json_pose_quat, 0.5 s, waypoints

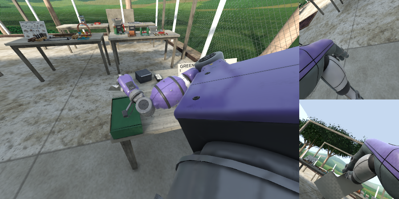R 515 -352 998, 84 -30 -45, 42 -15 89, 0, tips 13 43 123, 22 48 125, 4 52 124, -12 49 120. L 436 275 917, -4 1 -100, -98 21 4, 96, tips 15 12 123, 21 -105 125, 4 -106 125, -12 -106 122. Base. Head -57 43. Camera 140 -70 1292, 40 -61 -68, -84 -54 0
{"right": {"position": [0.515, -0.352, 0.998], "rotation": [0.427, 0.696, 0.491, 0.304], "gripper": 0.000, "thumb": [0.013, 0.043, 0.123], "index": [0.022, 0.048, 0.125], "middle": [0.004, 0.052, 0.124], "ring": [-0.012, 0.049, 0.120]}, "left": {"position": [0.436, 0.275, 0.917], "rotation": [0.011, 0.628, -0.778, -0.014], "gripper": 0.096, "thumb": [0.015, 0.012, 0.123], "index": [0.021, -0.105, 0.125], "middle": [0.004, -0.106, 0.125], "ring": [-0.012, -0.106, 0.122]}, "base": [0.000, 0.000, 0.000], "head": [-0.996, 0.749]}

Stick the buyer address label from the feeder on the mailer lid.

{"right": {"position": [0.524, -0.226, 0.999], "rotation": [0.394, 0.639, 0.561, 0.349], "thumb": [0.021, 0.059, 0.116], "index": [0.020, 0.039, 0.121], "middle": [0.004, 0.048, 0.122]}, "left": {"index": [0.021, -0.107, 0.123], "middle": [0.004, -0.107, 0.125]}, "head": [-0.995, 0.749]}
